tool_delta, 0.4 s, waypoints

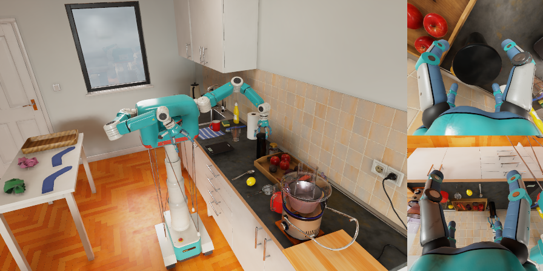R -161 652 1311, 41 90 15, 36 -31 88, 126, tips 0 -73 123, 72 0 123, 0 72 123, -72 0 123. L 404 837 1742, -1 100 0, -97 -1 -22, 113, tips 0 64 123, 63 0 124, 0 -63 124, -63 0 124. Base. Camera 1046, -2 43 90, 100 6 0

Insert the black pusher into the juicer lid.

R500500500 L499500511500500500503t500501500i502500499m500498499r498500499 B500500500
